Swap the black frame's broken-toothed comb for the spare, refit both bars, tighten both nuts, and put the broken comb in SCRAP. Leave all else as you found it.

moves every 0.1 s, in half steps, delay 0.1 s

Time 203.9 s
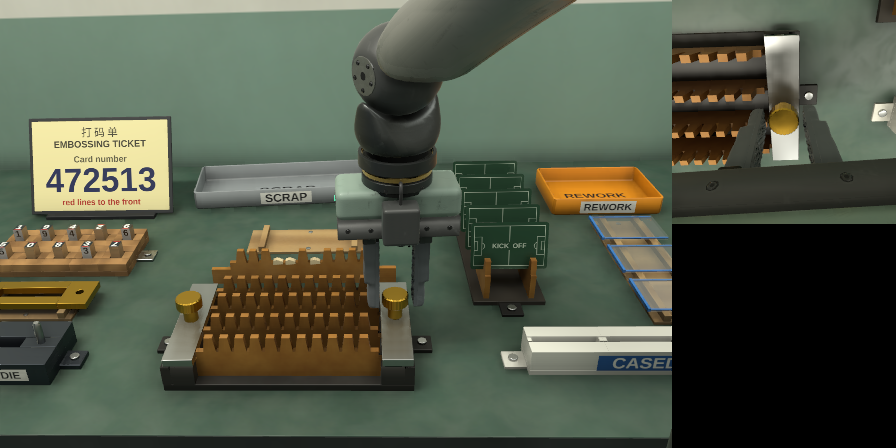C528 R512596388500600500599500512033e555493322

R500500500500382500500
R500500500500382500500
R500500500500382500500
R500500500500382500500
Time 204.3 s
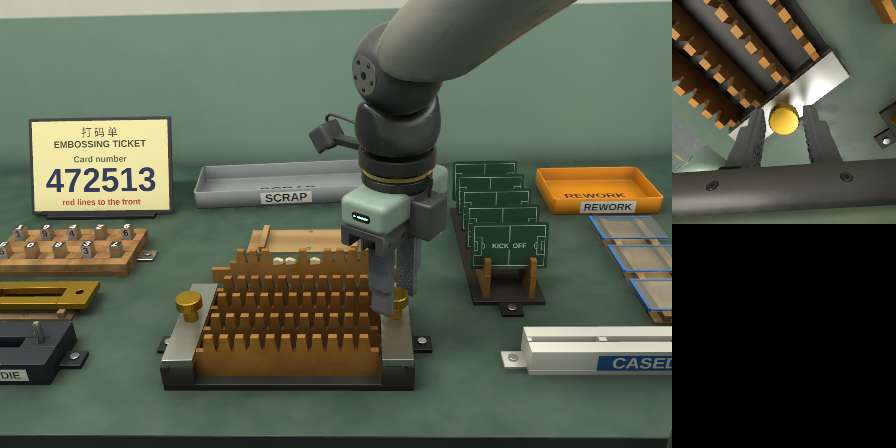C528 R512596388500600500553500585033e555493322

R500500500500382500500
R500500500500382500500
R500500500502380500500
R500500500502382500500
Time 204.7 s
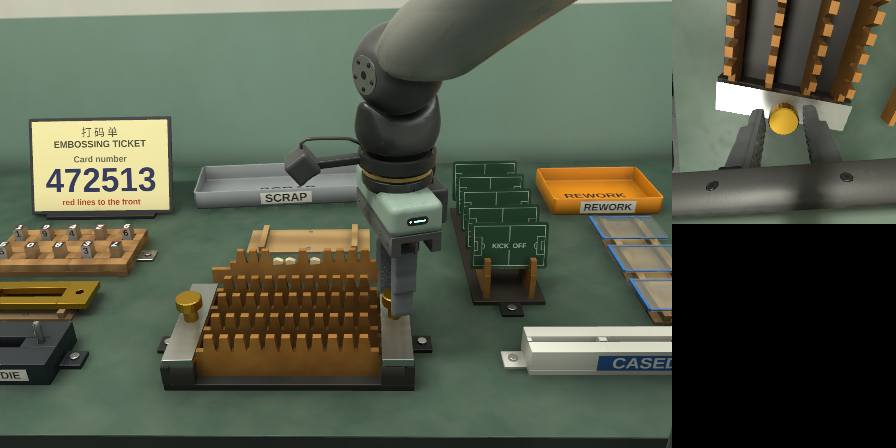C528 R512596388500600500466500594033e556493323

R500500498500382500500
R500500500500388500500
R500500500500426500500
R500500500500472500500
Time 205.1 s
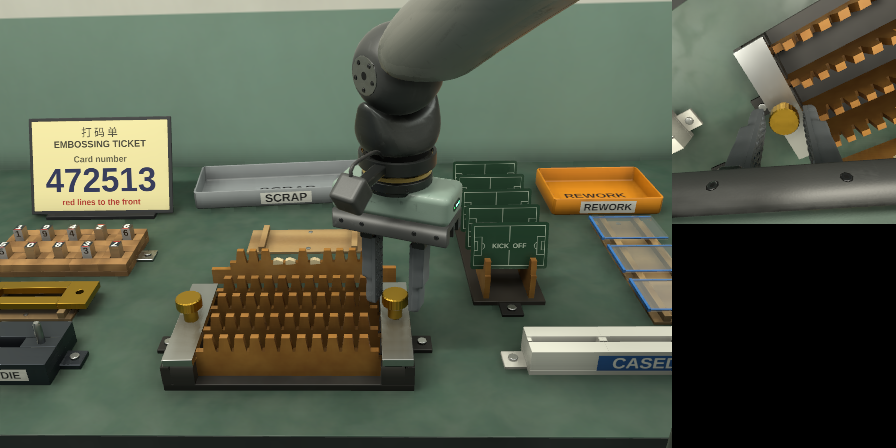C528 R512596388500600500406500534033e556493323

hold
hold
R500500500500500500467
hold
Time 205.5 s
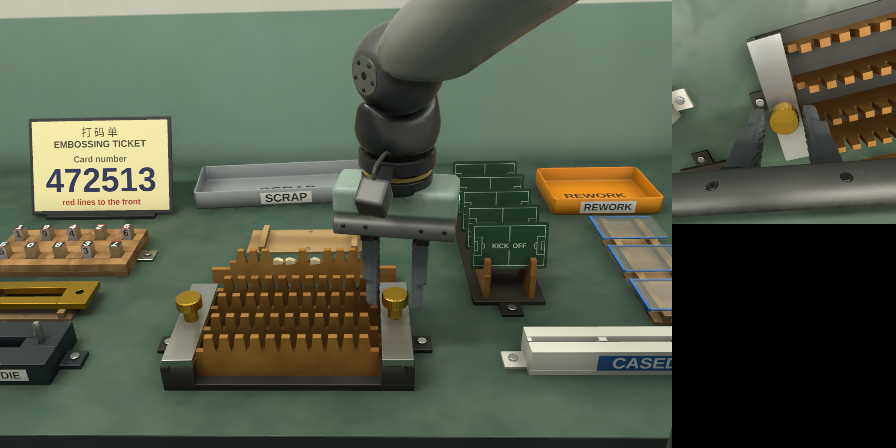C528 R512596388500600500402500522033e556493323

hold
hold
R500500500500524500500
R500500500500570500500
R500500500500604500500
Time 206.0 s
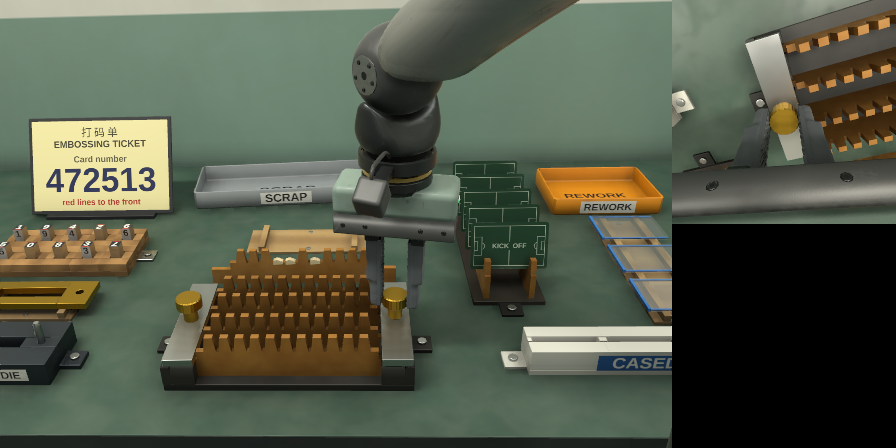C528 R512596388500600500404500529024e556493323

R500500500500616500500
R500500500500618500500
R500500500500618500500
R500500500500618500500
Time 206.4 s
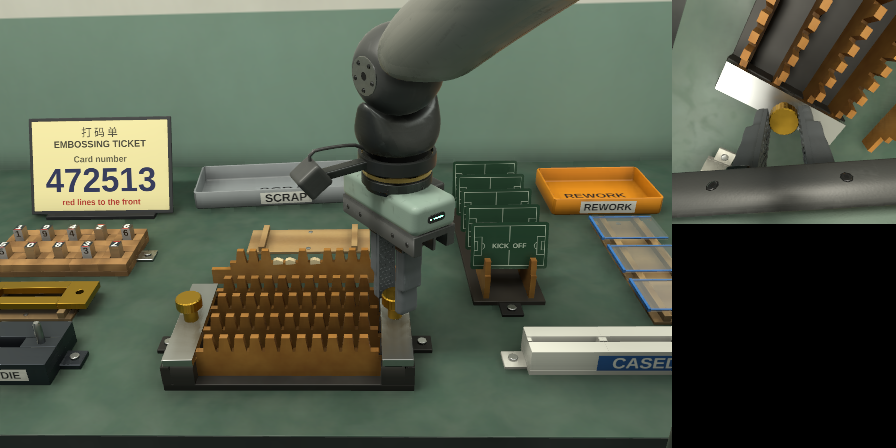C528 R512596388500600500457500590024e556493323

R500500500500618500500
R500500500500618500500
R500500500500620500500
R500500500500620500500
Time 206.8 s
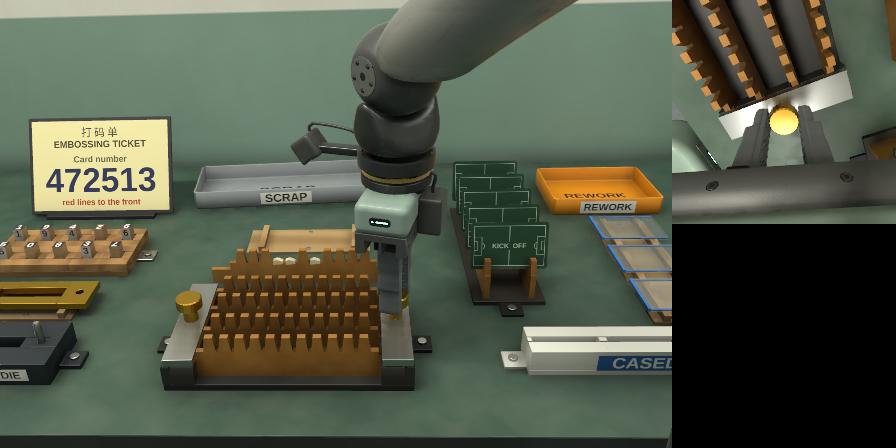C528 R512596388500600500544500590024e556493322

R500500500500618500500
R500500500500618500500
R500500500500618500500
R500500500500618500500
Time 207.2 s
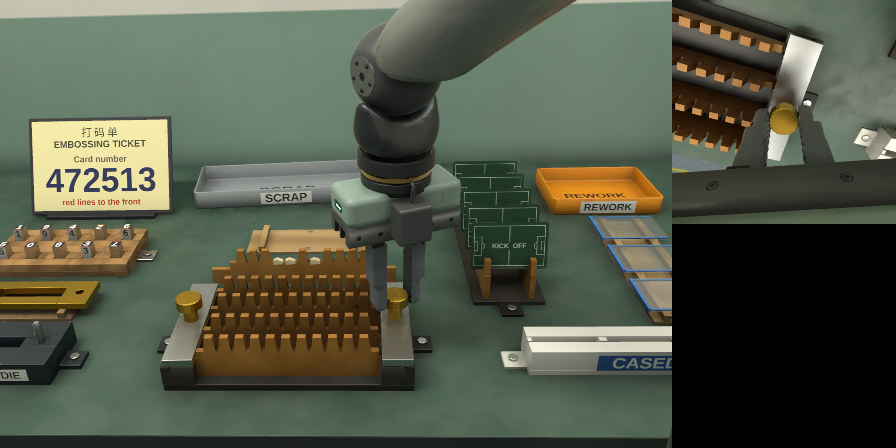C528 R512596388500600500598500521024e555493322

R500500500500618500500e493500493
R500500500500618500500
R500500500500618500500
R500500500500618500500
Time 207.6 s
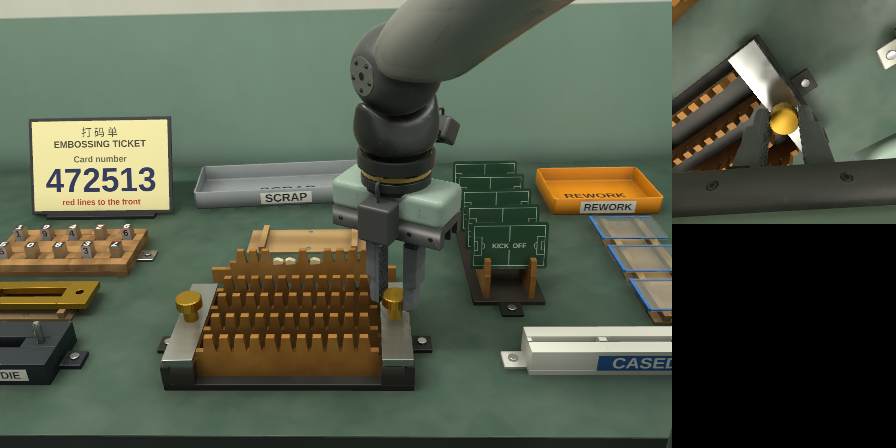C528 R512596388500600500578500437024e554493322

R500500500500618500500
R500500500500618500500
R500500500500618500500
R500500500500620500500
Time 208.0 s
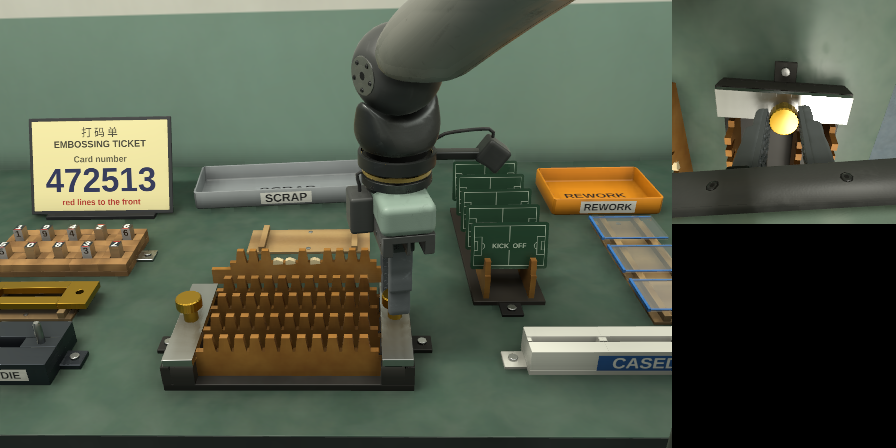C528 R512596388500600500500500400024e554493322

R500500500500618500500
R500500500500596500500
R500500500500550500500
hold
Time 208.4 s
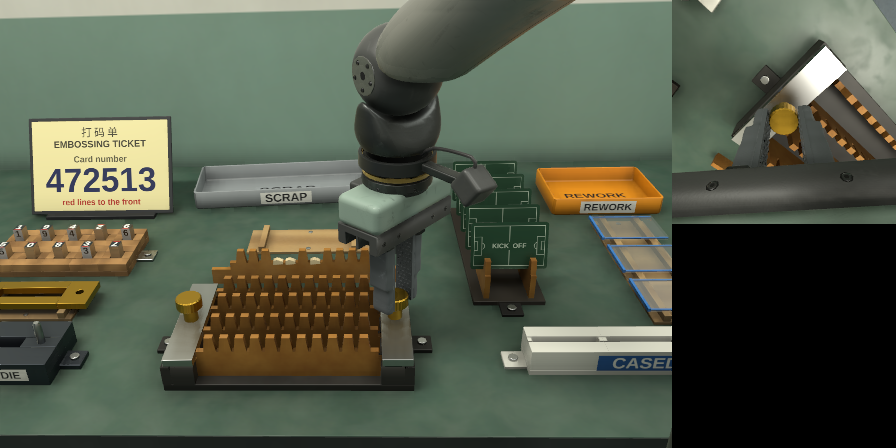C528 R512596388500600500426500433024e553493321

hold
R500500500500500500510
R500500500500500500509
hold
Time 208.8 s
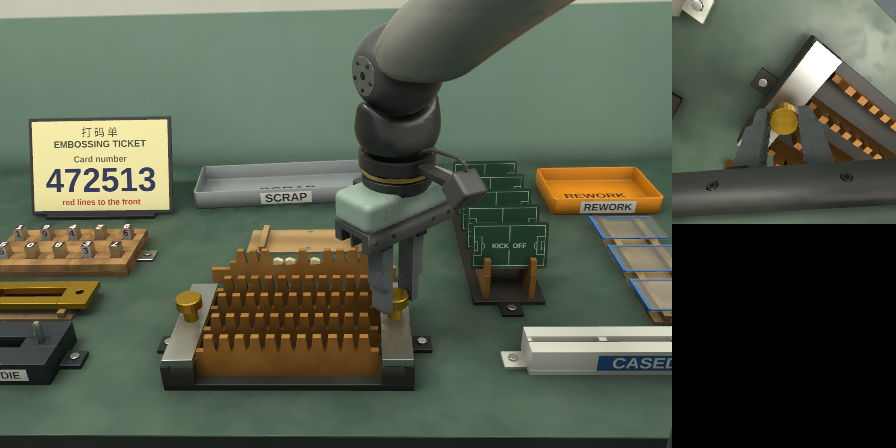C528 R512596388500600500422500438034e553493321

hold
R500500500500494500500
R500500500500454500500
R500500500500408500500
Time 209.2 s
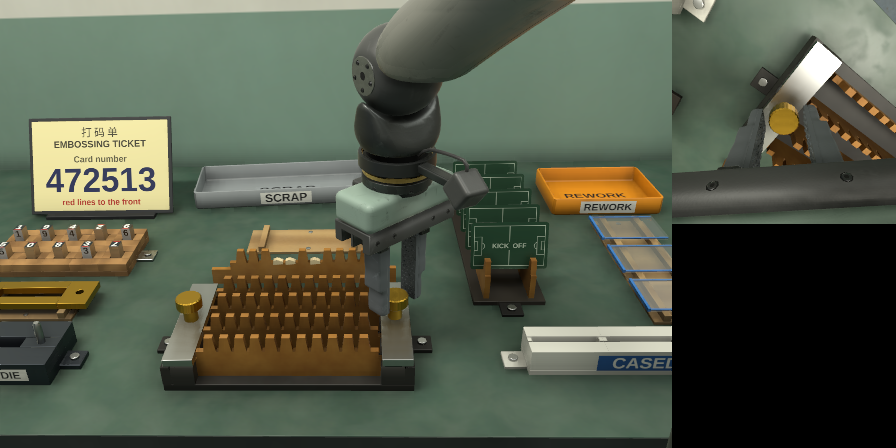C528 R512596388500600500426500433033e553493321

R500500500500388500500
R500500500500384500500
R500500500500382500500
R500500500500382500500
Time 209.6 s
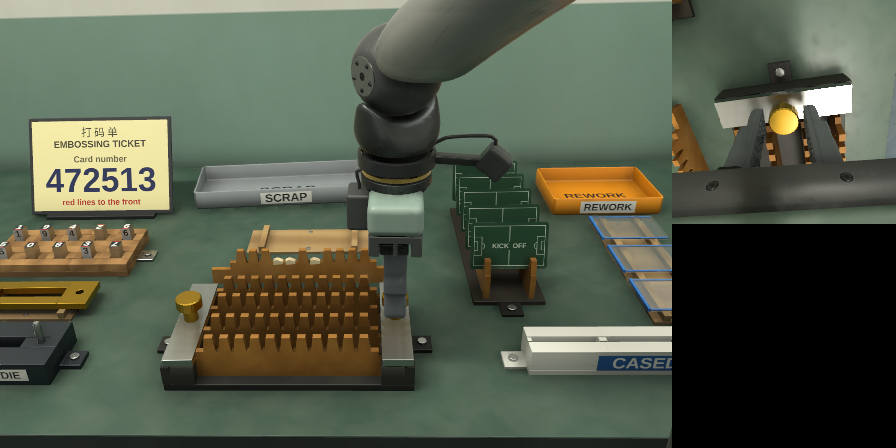C528 R512596388500600500501500400033e554493322

R500500500500382500500
R500500500500382500500
R500500500500382500500
R500500500500382500500
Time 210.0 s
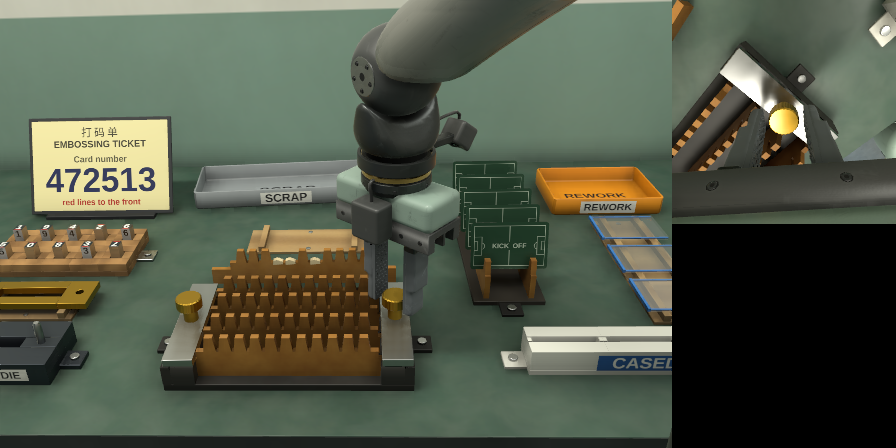C528 R512596388500600500579500438033e555493322

R500500500500382500500
R500500500500380500500
R500500500500382500500
R500500500500382500500
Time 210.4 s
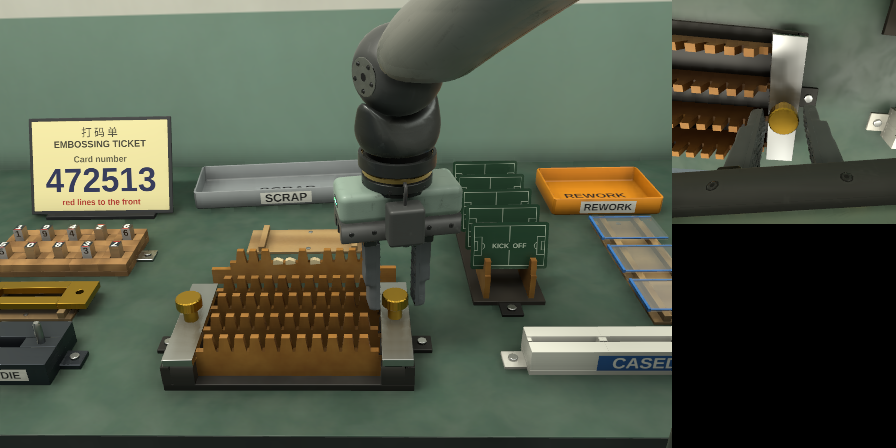C528 R512596388500600500597500523033e555493322

R500500500500382500500
R500500500500382500500
R500500500500382500500
R500500500500382500500
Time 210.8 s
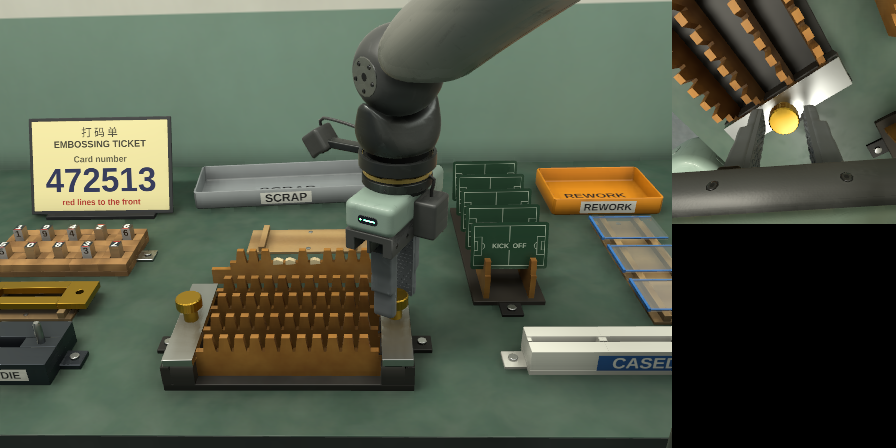C528 R512596388500600500543500590033e556493322

R500500500500382500500
R500500500500382500500
R500500500500382500500
R500500500500382500500e496500496
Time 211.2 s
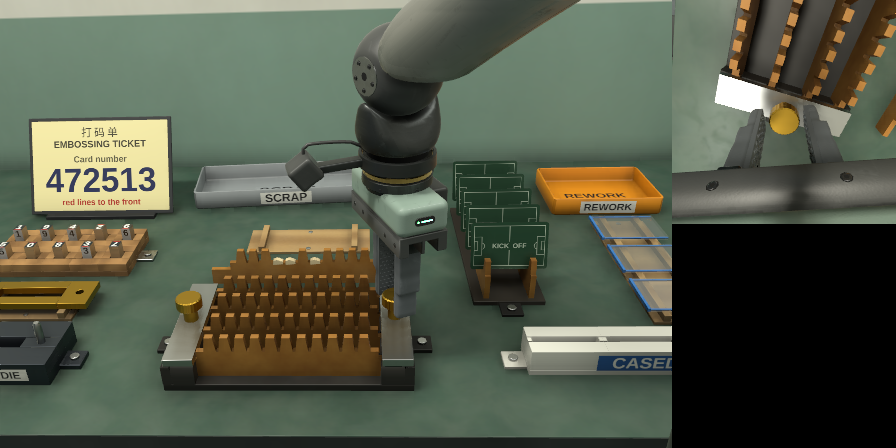C528 R512596388500600500456500590033e556493323

R500500500500382500500
R498500500500388500500
R502500502500428500500
R500500500500472500500
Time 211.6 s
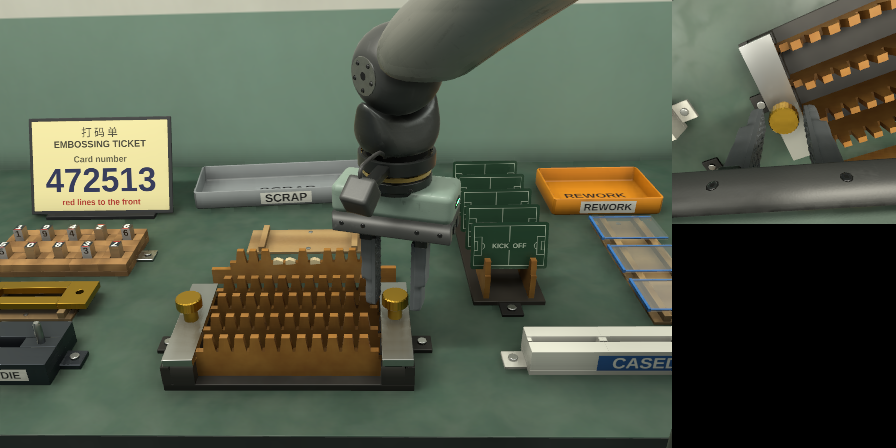C528 R512596388500600500404500528033e556493323

hold
hold
R500500500500500500467
hold
hold
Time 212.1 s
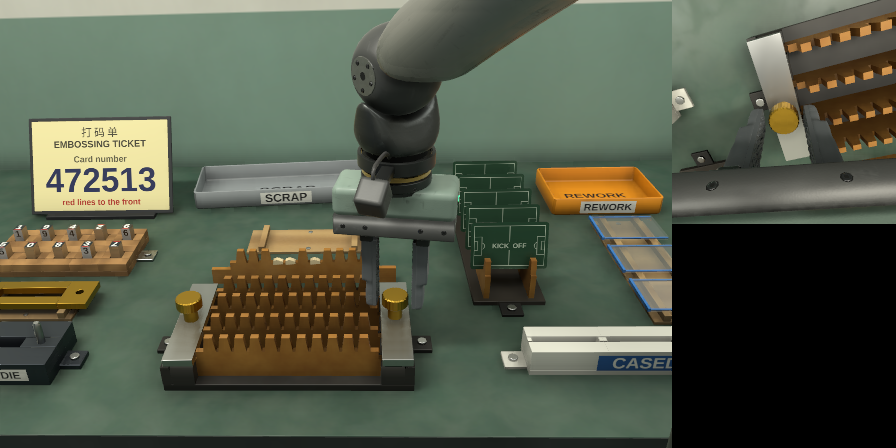C528 R512596388500600500402500522033e556493323

hold
R500500500500506500500
R500500500500546500500
R500500500500592500500
